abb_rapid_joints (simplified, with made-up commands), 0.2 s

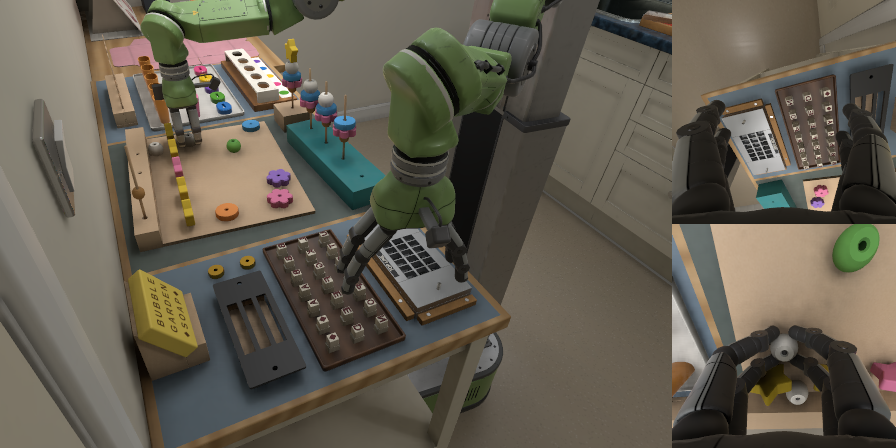R joints 4 9 45 32 147 105 50, 567 -232 27, -1 1 -100, -4 100 1, 9, tips 19 -12 147, 18 13 147, -18 13 147, -18 -13 147. L joints 40 -33 77 66 125 142 -106, 347 424 148, 0 0 -100, 98 -18 0, 126, tips 18 74 147, 18 -74 147, -18 -74 147, -18 74 147. Torso joints 842. Base. Camera 581 799 576, -27 -72 -64, -94 34 2
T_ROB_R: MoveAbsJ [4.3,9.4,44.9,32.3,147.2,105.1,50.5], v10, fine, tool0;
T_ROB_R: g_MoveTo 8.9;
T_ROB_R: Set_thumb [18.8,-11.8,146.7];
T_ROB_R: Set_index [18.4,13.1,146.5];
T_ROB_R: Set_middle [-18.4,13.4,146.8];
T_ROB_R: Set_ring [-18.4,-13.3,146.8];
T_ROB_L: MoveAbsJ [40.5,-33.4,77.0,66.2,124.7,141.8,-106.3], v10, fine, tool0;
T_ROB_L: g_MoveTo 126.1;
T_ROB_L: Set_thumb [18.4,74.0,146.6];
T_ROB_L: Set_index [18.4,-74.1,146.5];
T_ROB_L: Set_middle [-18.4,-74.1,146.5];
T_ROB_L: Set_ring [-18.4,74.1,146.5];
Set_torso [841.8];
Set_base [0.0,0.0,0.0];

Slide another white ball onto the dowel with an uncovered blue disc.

T_ROB_R: MoveAbsJ [4.2,8.4,46.9,32.8,146.2,107.2,49.6], v50, fine, tool0;
T_ROB_R: g_MoveTo 0.0;
T_ROB_R: Set_thumb [18.8,-1.8,141.7];
T_ROB_R: Set_index [18.4,-0.3,140.2];
T_ROB_R: Set_middle [-18.4,-1.6,139.9];
T_ROB_R: Set_ring [-18.4,1.7,139.8];
